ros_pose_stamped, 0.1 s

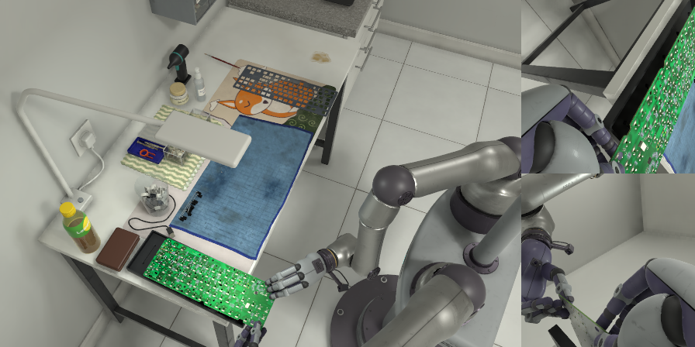R 384 360 37, 60 73 -34, -10 49 87, 0, tips 16 46 136, 24 64 137, 5 57 137, -12 57 134. L 378 460 32, 19 -98 6, -57 -7 82, 0, tips 18 -43 136, 23 -62 139, 6 -54 134, -12 -55 134. Camera 177 759 1193, 31 -49 -81, -85 -53 0
right_pose: {position: {x: 0.3841, y: 0.3603, z: 0.0367}, orientation: {x: 0.121, y: 0.809, z: 0.492, w: 0.297}}
right_gripper: {position: 0.0000}
right_thumb: {thumb_x: 0.0165, thumb_y: 0.0460, thumb_z: 0.1356}
right_index: {index_x: 0.0235, index_y: 0.0636, index_z: 0.1374}
right_middle: {middle_x: 0.0055, middle_y: 0.0571, middle_z: 0.1367}
right_ring: {ring_x: -0.0123, ring_y: 0.0569, ring_z: 0.1341}
left_pose: {position: {x: 0.3785, y: 0.4598, z: 0.0322}, orientation: {x: 0.673, y: -0.140, z: 0.284, w: 0.669}}
left_gripper: {position: 0.0000}
left_thumb: {thumb_x: 0.0180, thumb_y: -0.0432, thumb_z: 0.1360}
left_index: {index_x: 0.0233, index_y: -0.0617, index_z: 0.1389}
left_middle: {middle_x: 0.0055, middle_y: -0.0539, middle_z: 0.1345}
left_ring: {ring_x: -0.0121, ring_y: -0.0547, ring_z: 0.1338}

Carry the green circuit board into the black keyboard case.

right_pose: {position: {x: 0.3860, y: 0.3590, z: 0.0434}, orientation: {x: 0.130, y: 0.814, z: 0.487, w: 0.288}}
right_gripper: {position: 0.0004}
right_thumb: {thumb_x: 0.0137, thumb_y: 0.0621, thumb_z: 0.1286}
right_index: {index_x: 0.0226, index_y: 0.0515, index_z: 0.1328}
right_middle: {middle_x: 0.0055, middle_y: 0.0505, middle_z: 0.1334}
right_ring: {ring_x: -0.0123, ring_y: 0.0573, ring_z: 0.1341}
left_pose: {position: {x: 0.3806, y: 0.4600, z: 0.0400}, orientation: {x: 0.677, y: -0.136, z: 0.272, w: 0.670}}
left_thumb: {thumb_x: 0.0131, thumb_y: -0.0593, thumb_z: 0.1299}
left_index: {index_x: 0.0213, index_y: -0.0418, index_z: 0.1300}
left_middle: {middle_x: 0.0055, middle_y: -0.0537, middle_z: 0.1341}
left_ring: {ring_x: -0.0122, ring_y: -0.0547, ring_z: 0.1338}
